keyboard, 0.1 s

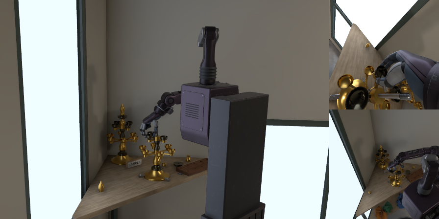R -64 474 1679, 0 100 0, -97 1 -23, 30, tips 13 17 104, 20 60 105, 5 60 106, -9 36 47, -18 35 43. Base. Camera 704, 0 20 98, 100 -2 0

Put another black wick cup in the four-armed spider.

> f2 x15
